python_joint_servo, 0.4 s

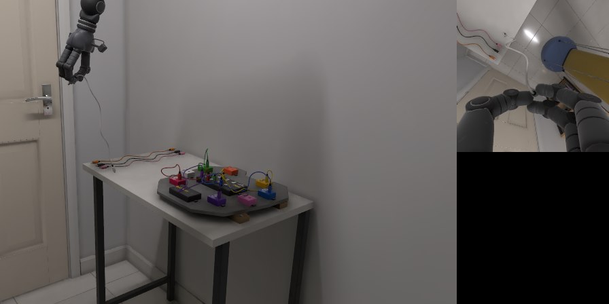R joints 96 36 -98 121 -72 13 -14, 582 -40 1168, -18 22 -96, -97 -21 14, 0, tips 0 -11 158, 15 13 161, -15 1 156. Torso joints 914. Base. Camera -452 -1096 1335, 88 39 -27, 42 -91 6
arm.servo_j([1.670, 0.623, -1.708, 2.115, -1.251, 0.227, -0.252])
arm.gripper.move(0.000)
arm.move_thumb(0.000, -0.011, 0.158)
arm.move_index(0.015, 0.013, 0.161)
arm.move_middle(-0.015, 0.001, 0.156)
torso.move(0.914)
base.move(0.000, 0.000, 0.000)

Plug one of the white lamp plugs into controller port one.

arm.servo_j([1.755, 0.742, -1.699, 2.261, -1.250, 0.322, 0.306])
arm.move_thumb(0.000, 0.002, 0.151)
arm.move_index(0.015, -0.005, 0.151)
arm.move_middle(-0.015, -0.003, 0.154)
